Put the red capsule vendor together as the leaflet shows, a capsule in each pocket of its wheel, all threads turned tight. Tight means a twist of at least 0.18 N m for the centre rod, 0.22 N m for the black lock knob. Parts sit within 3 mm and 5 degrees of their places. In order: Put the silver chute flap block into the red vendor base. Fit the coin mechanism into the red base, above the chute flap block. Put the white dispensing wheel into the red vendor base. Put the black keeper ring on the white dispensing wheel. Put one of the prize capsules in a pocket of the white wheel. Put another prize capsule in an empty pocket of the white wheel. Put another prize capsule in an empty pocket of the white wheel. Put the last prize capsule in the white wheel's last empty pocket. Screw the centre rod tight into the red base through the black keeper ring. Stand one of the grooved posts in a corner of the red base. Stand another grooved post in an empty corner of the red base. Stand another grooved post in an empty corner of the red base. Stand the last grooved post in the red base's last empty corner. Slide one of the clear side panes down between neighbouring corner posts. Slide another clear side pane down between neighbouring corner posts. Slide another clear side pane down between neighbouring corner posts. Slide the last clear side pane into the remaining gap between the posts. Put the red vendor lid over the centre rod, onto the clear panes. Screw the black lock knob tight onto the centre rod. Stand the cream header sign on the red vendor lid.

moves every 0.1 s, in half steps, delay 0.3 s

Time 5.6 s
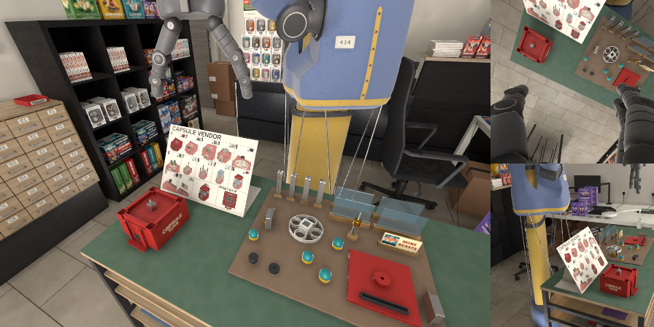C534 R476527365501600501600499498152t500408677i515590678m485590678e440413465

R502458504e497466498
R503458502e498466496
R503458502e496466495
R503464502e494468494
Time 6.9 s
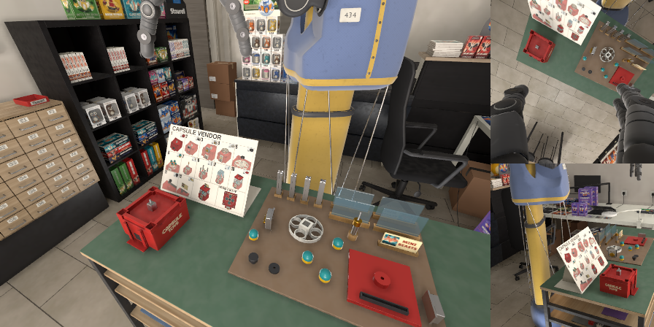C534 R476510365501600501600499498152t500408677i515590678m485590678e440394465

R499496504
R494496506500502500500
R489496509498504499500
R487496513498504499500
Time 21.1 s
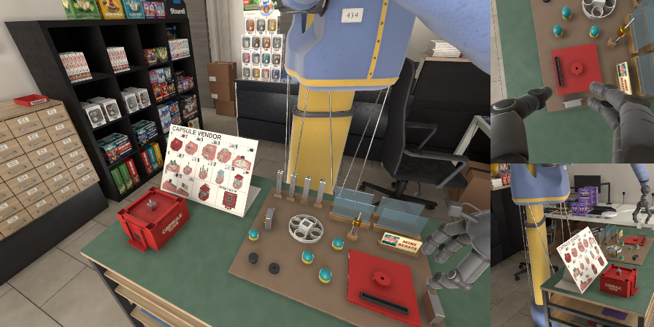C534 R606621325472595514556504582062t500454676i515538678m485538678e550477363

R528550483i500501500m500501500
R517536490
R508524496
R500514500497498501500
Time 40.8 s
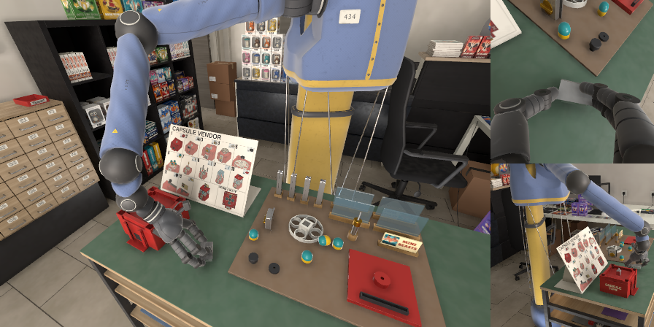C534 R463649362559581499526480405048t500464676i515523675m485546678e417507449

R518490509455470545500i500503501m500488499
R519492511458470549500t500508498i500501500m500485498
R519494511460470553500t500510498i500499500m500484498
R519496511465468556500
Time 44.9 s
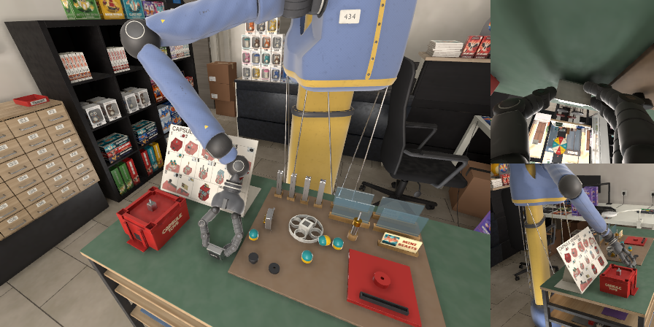C534 R473654367474575439595510471053t500461677i515529677m485543678e414512458

Rt500496500i500505500m500503500
Rt500491500i500515500m500508500
Ri500514500m500505500
Rt500495500m500501500
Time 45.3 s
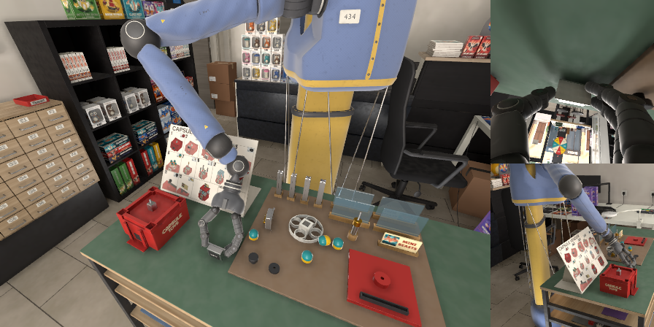C534 R473654367474575439595509471059t500458677i515533678m485545679e414512458

Ri500506501
hold
R503486502i500502500e498490499
R503472502
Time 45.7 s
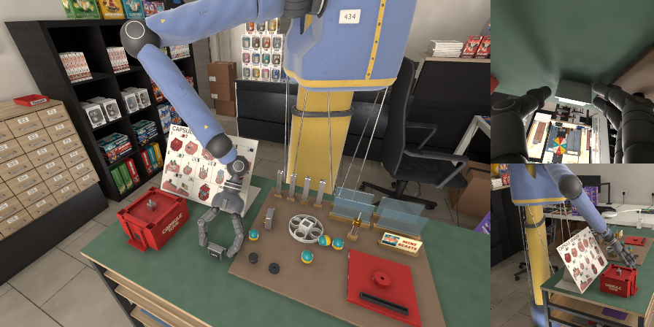C534 R473654367474575439595509471076t500450677i515546678m485550679e414512458

R503462499506502499500
R503462499511504498500t500503500i500497500m500498500
R501466498516506494500t500505500i500495500m500495499e497470491
R501472496521510490500e505470472
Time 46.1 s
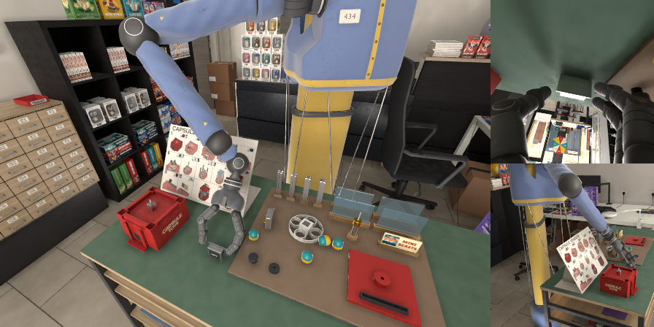C534 R473651367475576440595509471076t500450677i515548678m485549679e414510459

R499474494526512491500t500505500i500495500m500495500e508474462
R499476494529514488500t500504500i500495500m500495500e513476456
R499476494536516486500i500498500m500498500
R498476492546520482500t500509498i500493499m500493499
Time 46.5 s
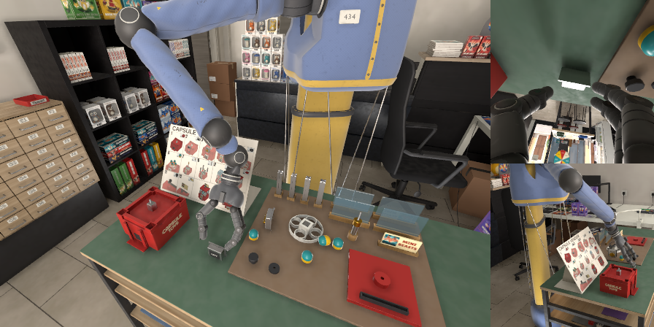C534 R474644366476584450594507468068t500455677i515544678m485545678e413504457

R495478489552524477500t500502500i500499500m500499500
R494480484556526475500t500499500m500499500
R492484483555526472500
R493488478551524471500
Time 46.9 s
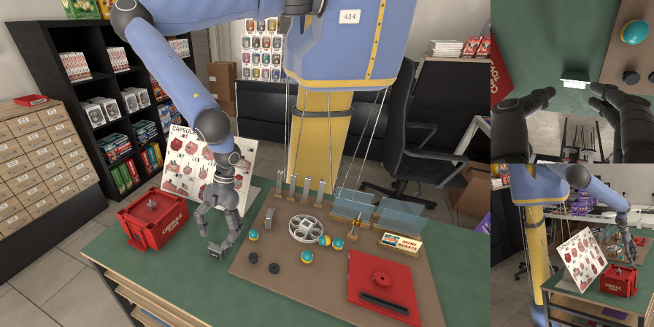C534 R473640365484596478591505459056t500461676i515539678m485540678e416499448

R491496477544520474500e546512428
R493504478534518477500e547518430
R495510482523512484500
R498514489513506492500
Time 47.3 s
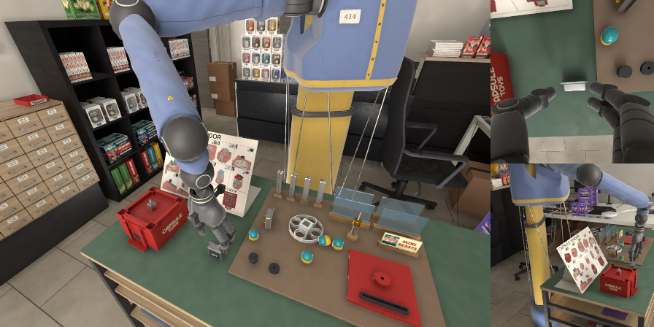C534 R471639362505599516583505445059t500459676i515540678m485540678e423499434

R501512496
R502510501503502499500
R501504503
hold
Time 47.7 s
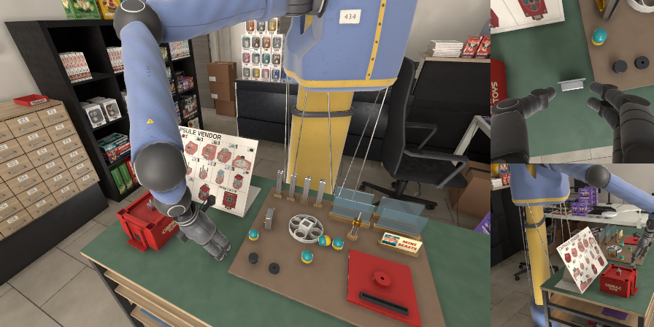C534 R470642358517594529580505440059t500458676i515540678m485540678e430502424

hold
R503498502
hold
hold
hold
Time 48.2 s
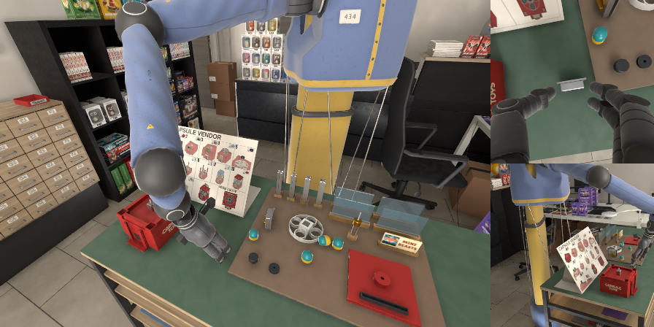C534 R470643358517594530579505439059t500458676i515540678m485540678e431504422

R502512501499498502500
R502528501
R502534501500498500500
R502534501
R501526503
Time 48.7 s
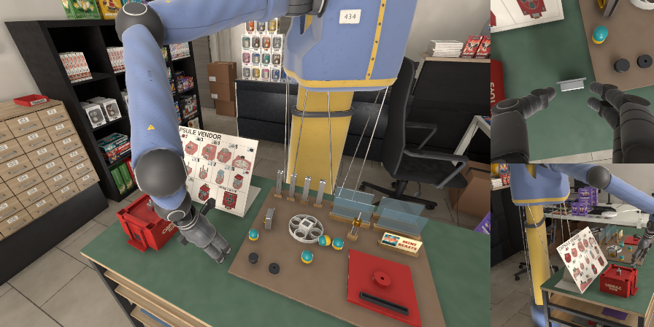C534 R470644358516594530579505440059t500458676i515540678m485540678e432504422

R501518503499500502500
R502510504
R503504502t500504500i500496500m500496500
Rt500507500i500494500m500494500
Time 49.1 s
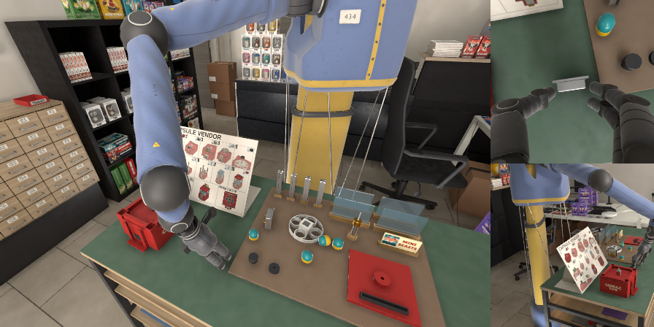C534 R470652358516594531580506440059t500458676i515540678m485540678e434509420

Rt500508498i500494499m500494499
Rt500502500i500497500m500498500
Ri500500501m500496500
hold
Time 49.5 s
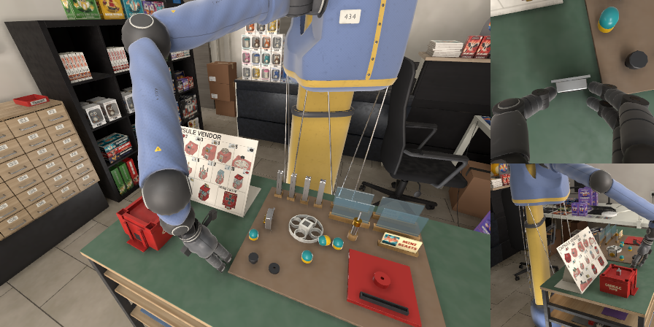C534 R470654358516594530580506440053t500462677i515537678m485537678e435510420

Rm500496501
Rt500508498i500493498m500496499
Rt500520494i500483495m500487496
Rt500531489i500475492m500479493
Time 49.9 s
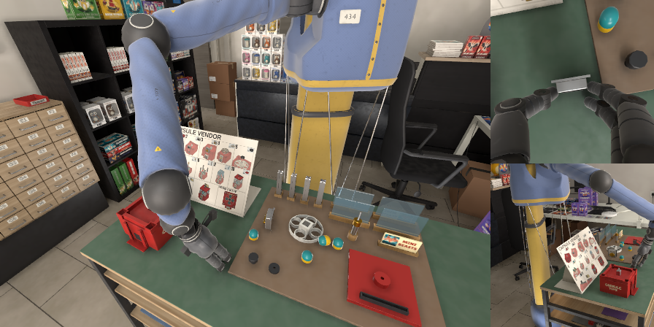C534 R470654358516594530580506440048t500463676i515536679m485532678e435510420

R502492501t500527490i500474492
R501476503t500523492i500472492m500491497
R499456504t500516495i500474494m500500501
R492438504t500511497i500477495m500506503e487468508
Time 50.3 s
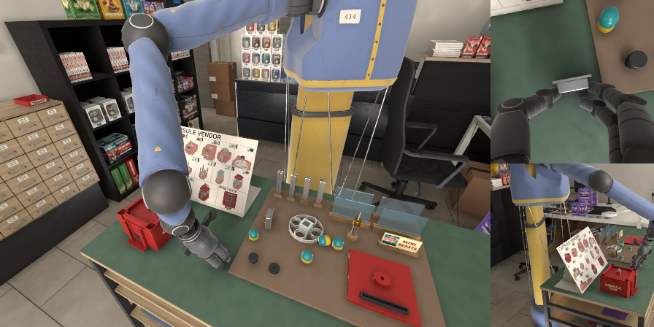C534 R470654358516594530580506440036t500470675i515536678m485520674e435510420

R482424505t500508499i500480496m500508504e483462510
R465414505t500506499i500482496m500508503e479460517
R447412510501502498500t500505499i500484497m500506502e474460528
R425418512t500505499i500486497m500505501
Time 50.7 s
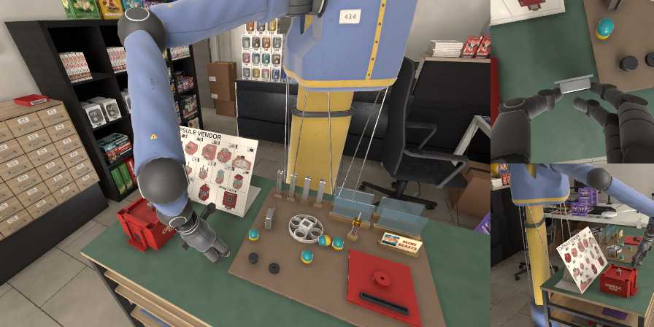C534 R469646359516594530580506440032t500472675i515539679m485513673e432505422

R408432515502502501500t500504499i500487498m500504501
R394452518i500488498m500503501
R387468518502502501500i500487497e489482512
R382484517m500501500e499468497
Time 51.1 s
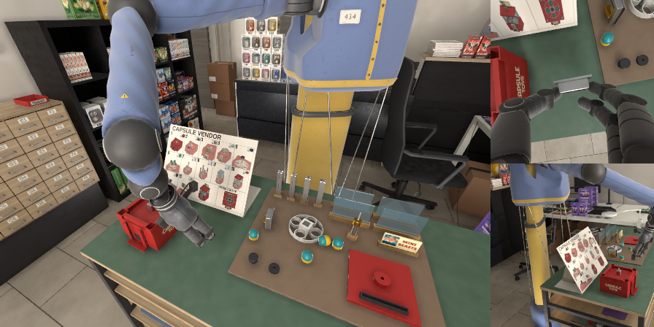C534 R457628360517594529579505439038t500469676i515537679m485522676e425495430

R381492516e506468487
R382500517502502501500t500508498i500487497e511490483
R391506518t500509498m500499500e513512480
R408514515i500486497e518522476
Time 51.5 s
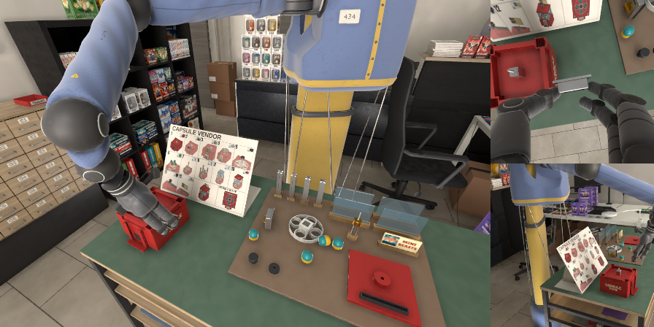C534 R432621364517594530579505438040t500467676i515536679m485524677e421489436

R426518513t500510498i500485497m500498500
R453524509
R477522506t500509498i500487498
R493514503t500508498i500488498m500501500
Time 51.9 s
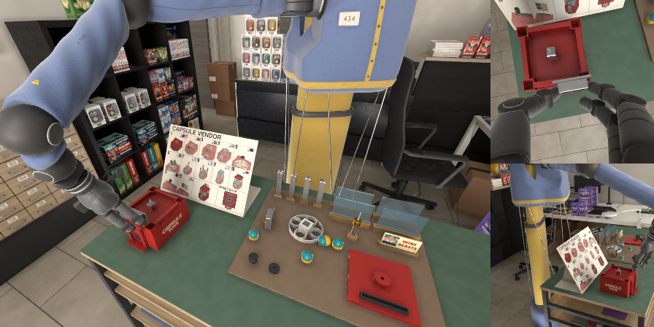C534 R407623367518594530578505437040t500468676i515535679m485524677e422488434

R499508504t500506498
R502504504499500502500i500489497m500502500
Rt500505499i500490498m500502501
Ri500489498
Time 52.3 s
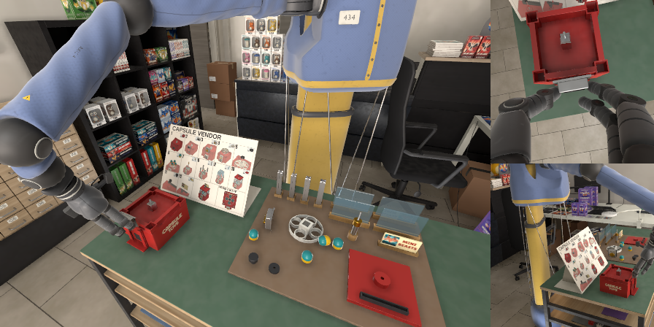C534 R400629368518594530578506438039t500468677i515536679m485523677e424492431

Rt500507498i500487497m500499500
Rt500508498m500499499
Ri500488497
Rt500507498i500489497
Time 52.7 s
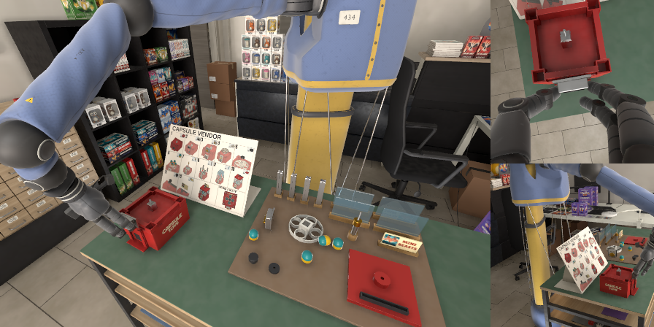C534 R400630368517594530578506438041t500467677i515535679m485525677e424492431

hold
Rt500508498i500488497
R505494503t500509498i500487497m500499500
Rt500510498i500486497
hold
R502496504
Rt500508498i500488498
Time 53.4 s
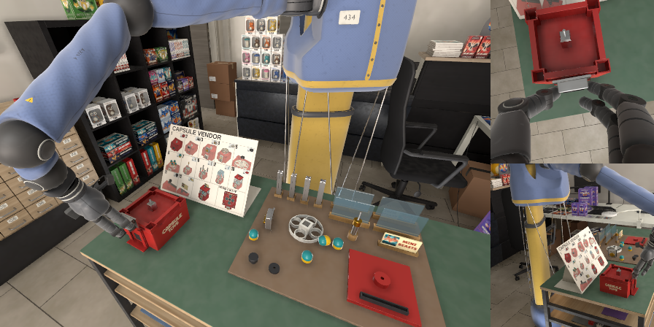C534 R400630368517594530578506438040t500467676i515535679m485524676e424492431

Rt500507498i500489498m500501500
hold
Rt500506499m500502501
Ri500489498
Ri500488497m500501500
Rt500506498i500489498
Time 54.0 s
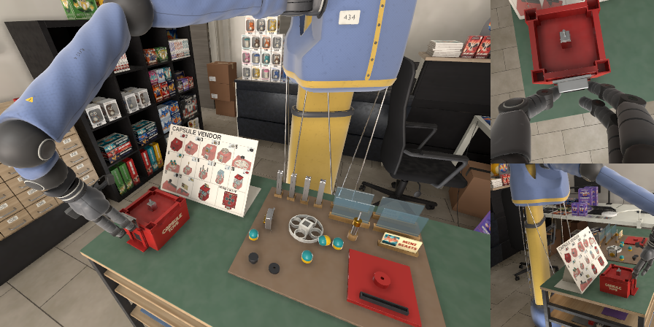C534 R400630368517594530578506438040t500468677i515536679m485524676e424492431

Ri500490498
R502496504500502500500m500501500
R500498507501504498500t500507498i500488497m500499500
R502498508503504502500t500509498i500486497m500498500
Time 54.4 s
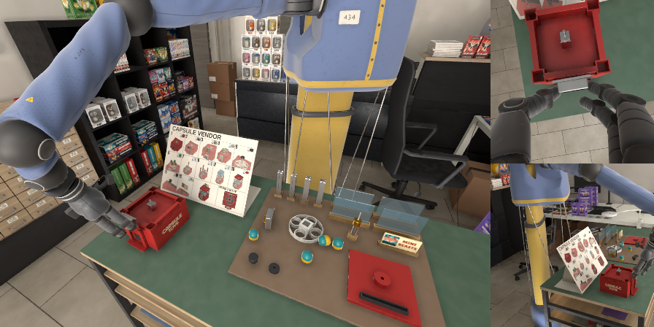C534 R400630368517594530578506438040t500467677i515535679m485525677e424492431

R505498503507504512500t500510498
R506500502507502514500m500498500
R506504502i500487497
R503504502t500508498i500488498m500501500
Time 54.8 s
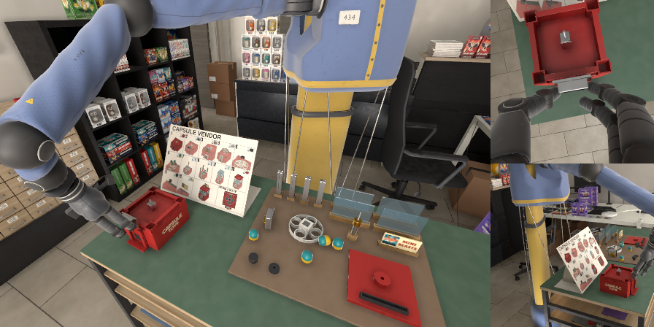C534 R400630369516594531576508436040t500467677i515535679m485524677e424493431

R506502502t500507498i500489498
R505500503499500497500t500506499m500502501
R502498504496500492500t500505499i500490498m500502501
R499500504495500489500
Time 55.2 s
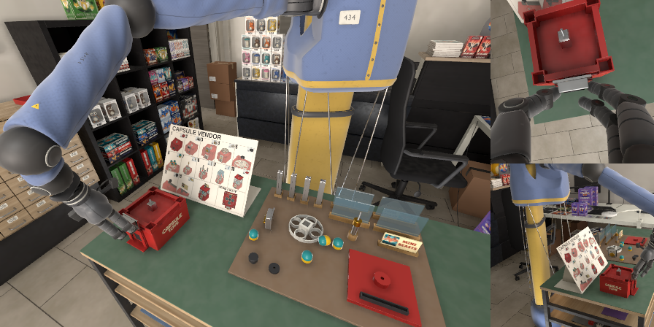C534 R400632369512594533575514436039t500468677i515536679m485523677e425493429

R497502505495500489500
R498502503i500491498m500501500
R501502503497500498500t500505499
R502500504498500499500m500501500
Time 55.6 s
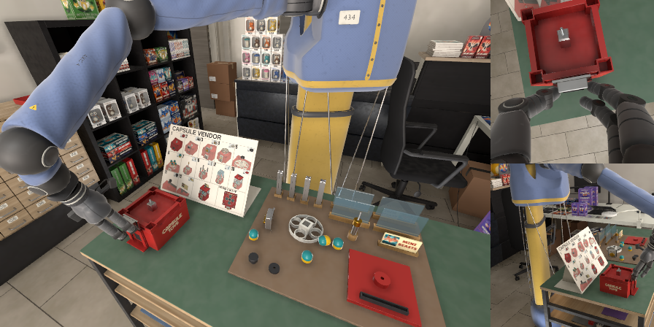C534 R400633369517593531576508436041t500467677i515535679m485525677e425494429

R502498504
hold
hold
R502520504i500490498
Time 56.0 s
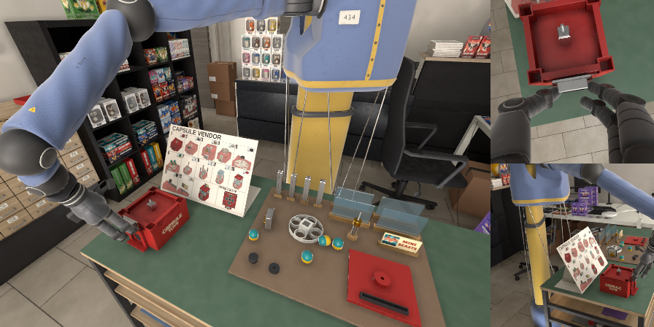C534 R400634369519593530576505436041t500467677i515535679m485526677e425495430

R502544504
R505554503
R503550502
R502540504
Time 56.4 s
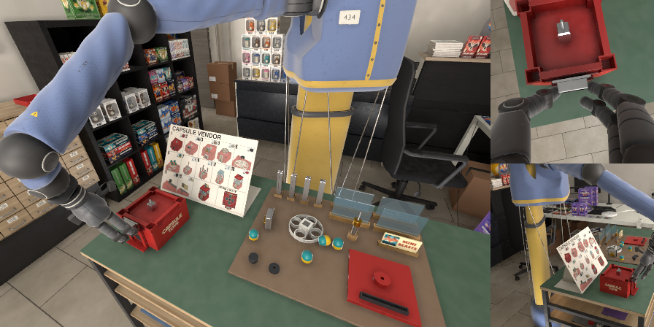C534 R399637369519593530576505435041t500467677i515535679m485526678e426497429

R505530503
R502520504
R502512504
R502508504
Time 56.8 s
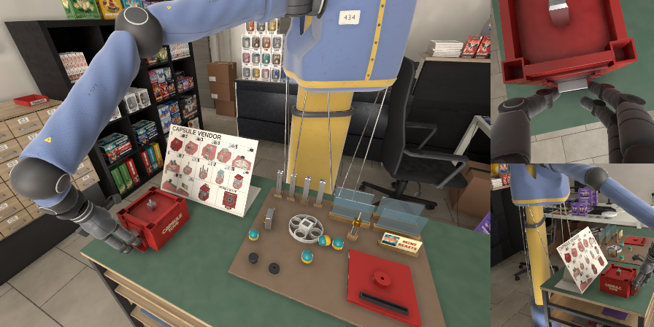C534 R399649369520593530576505435041t500467677i515535679m485526678e430505425

hold
R502498504
R504498505
hold
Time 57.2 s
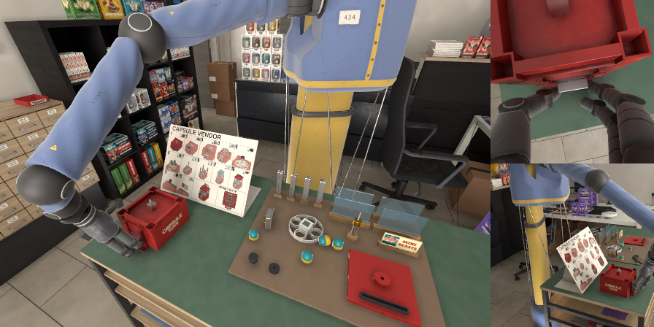C534 R399652369519593530576505435041t500467677i515535679m485526678e431509423

hold
Rt500504499i500493499
Rt500501500i500498500
Rt500499500i500501500m500501500
Rt500498500i500502500m500503500
Rt500496500i500503500m500504500
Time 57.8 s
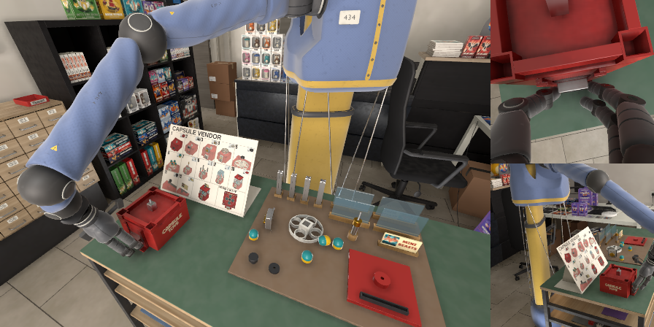C534 R399652369519593530576505436042t500466677i515536679m485526678e431509424

Rt500495500i500504500m500505500
Rt500494500i500503499m500508500
Ri500499499m500507500
Rt500495500
hold
R503494502t500498500i500498500
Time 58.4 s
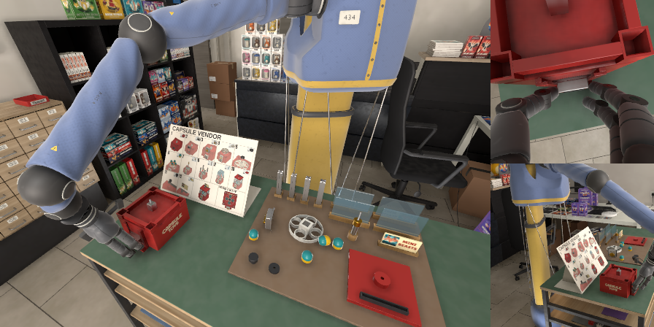C534 R400652369519594530576505436050t500463677i515540679m485532678e431509424

R500482500e520506475
R499466497e515496478
R502452497500502500500t500501500e506486487
R508444503t500499500i500503500m500504501
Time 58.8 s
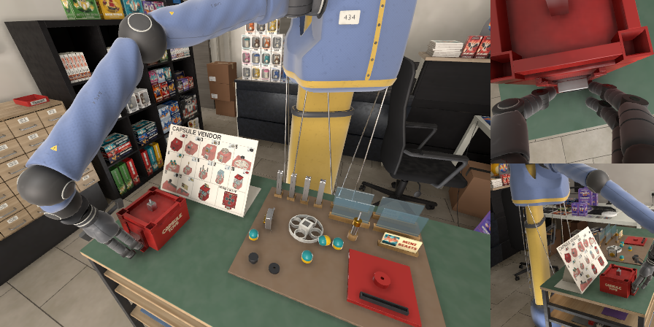C534 R399652369519593530576505436055t500459677i515538678m485536678e431509424

R518426509502506501500
R531418518502512501500m500503500
R554418531501522498500
R575422543501530498500
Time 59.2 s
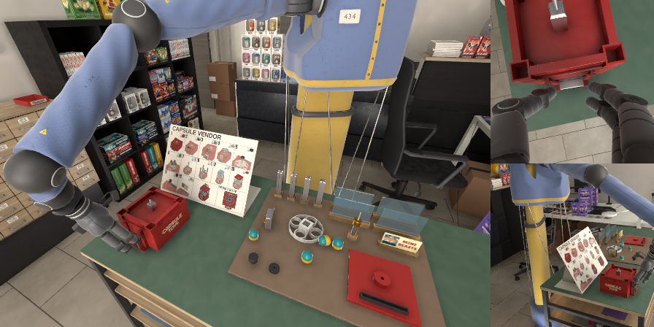C534 R400641368519594529575505435057t500459677i515538678m485538678e429502425

R590438549501536498500
R604458553501542498500e460484589
R613476554502544497500
R619488553501544496500
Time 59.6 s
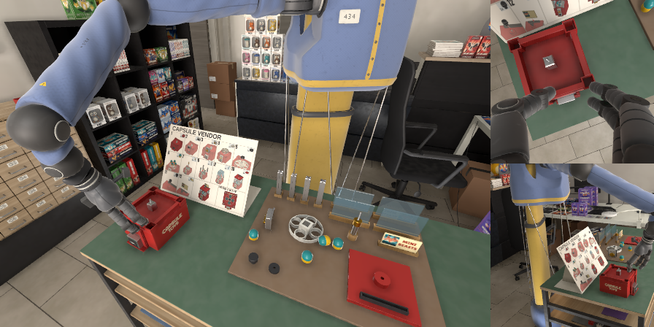C534 R413625374523594525563506423059t500459677i515540678m485540678e417490443

R621496550499546497500
R623498546499546497500
R627498540499546497500
R629498534499546497500
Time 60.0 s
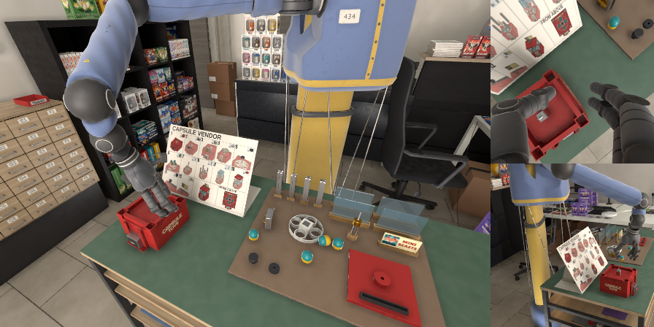C534 R437620385529594517535506406059t500458677i515540678m485540678e409487465

R631498528499546497500
R631500523499546497500e497500512
R633504517499544497500
R632508512499542497500
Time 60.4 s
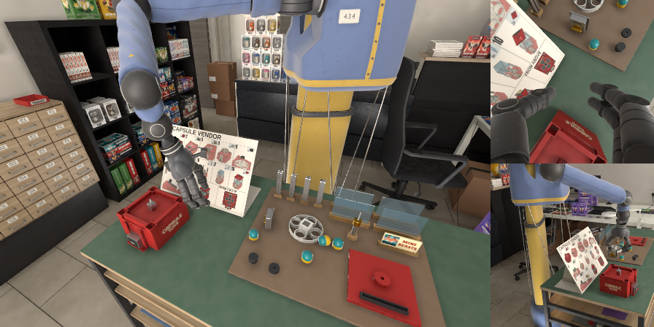C534 R465620392533594506501506400059t500458677i515540678m485540678e406488478

R625518512499538497500
R614528509498530499500
R594542508498522499500e516528448
R572550507499514497500e517526449
